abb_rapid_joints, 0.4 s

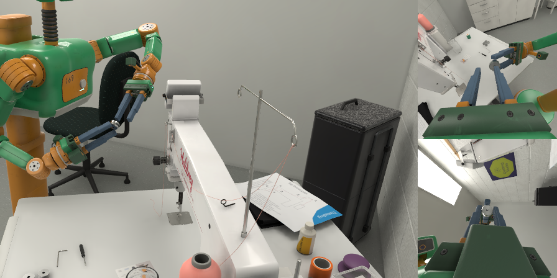R joints -38 4 7 114 143 -59 -21, 304 -96 977, 70 54 47, 16 52 -84, 26. L joints 115 42 -119 118 -31 22 -67, 329 -53 1008, 2 -85 -53, -99 7 -15, 31. Torso joints 767. Camera 889 -1088 1451, -25 88 -39, 95 30 7
T_ROB_R: MoveAbsJ [-38.0,3.5,7.0,114.0,142.7,-58.6,-21.3], vmax, fine, tool0;
T_ROB_R: g_MoveTo 26.4;
T_ROB_L: MoveAbsJ [114.6,42.0,-118.5,117.5,-30.8,22.4,-66.8], vmax, fine, tool0;
T_ROB_L: g_MoveTo 30.9;
Set_torso [766.8];

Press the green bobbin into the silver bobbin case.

T_ROB_R: MoveAbsJ [-30.3,10.6,9.4,107.5,138.8,-64.2,-24.6], vmax, fine, tool0;
T_ROB_R: g_MoveTo 0.1;
T_ROB_L: MoveAbsJ [114.5,42.0,-118.5,117.4,-30.7,22.5,-66.9], vmax, fine, tool0;
